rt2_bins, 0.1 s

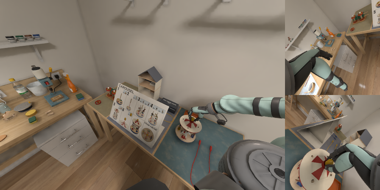R 300 -471 184, 3 0 -100, 89 46 2, 12, tips 13 25 105, 20 49 106, 6 50 106. L 420 414 325, 0 0 -100, -100 0 0, 81, tips 13 10 103, 18 -89 104, 3 -90 105. Base. Camera 95 -36 654, 71 -33 -62, -40 -91 2

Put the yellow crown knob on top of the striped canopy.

0 128 128 128 128 128 128 211 128 127 128 128 129 128 128 129 128 128 128 128 128 128 128 0 128 128 128 128 128 128 128 128 128 128 128 128
